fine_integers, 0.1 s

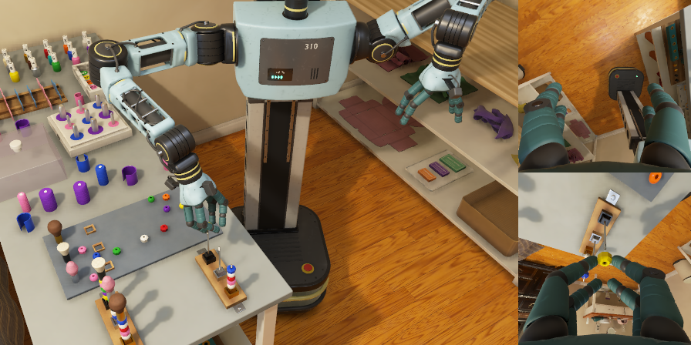R 519 -240 159, 26 33 -91, -79 61 0, 16, tips 18 -16 131, 19 16 131, -19 12 129, -19 -11 129. L 386 277 361, 0 0 -100, 0 -100 0, 112, tips 19 66 131, 19 -66 131, -19 -66 131, -19 66 131. Base. Camera 1333 -246 1076, -73 10 -68, 10 99 4
51939,-24046,15906,-12062,24538,2658,1589,1839,-1566,13089,1857,1643,13121,-1857,1153,12936,-1857,-1149,12911,38575,27675,36105,31410,19,-28,11170,1856,6610,13104,1857,-6613,13101,-1857,-6612,13102,-1857,6612,13102,0,0,0

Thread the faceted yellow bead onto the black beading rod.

51816,-24144,14136,-12064,24539,2659,64,1839,-1272,13032,1857,1096,12936,-1857,1194,12951,-1857,-1128,12911,38557,27669,36115,31410,20,-6,11170,1856,6610,13104,1857,-6613,13101,-1857,-6612,13102,-1857,6612,13102,0,-9,4
